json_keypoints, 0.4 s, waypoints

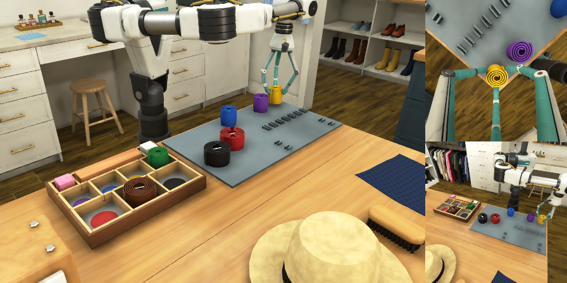R 475 157 64, 0 -10 -99, -100 1 0, 48, tips 0 -30 198, 26 16 199, -27 15 199. Base. Camera 937 -999 543, -47 73 -49, 84 54 -1
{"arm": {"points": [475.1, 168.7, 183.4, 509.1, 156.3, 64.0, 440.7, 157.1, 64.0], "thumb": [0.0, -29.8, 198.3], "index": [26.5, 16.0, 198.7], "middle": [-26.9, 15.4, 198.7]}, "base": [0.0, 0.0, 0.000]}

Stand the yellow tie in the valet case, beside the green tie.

{"arm": {"points": [469.8, 135.3, 267.7, 496.0, 123.0, 148.3, 443.2, 123.6, 148.3], "thumb": [0.0, -22.4, 196.7], "index": [15.0, 8.9, 195.7], "middle": [-15.0, 8.6, 195.8]}, "base": [0.1, 0.1, 0.000]}
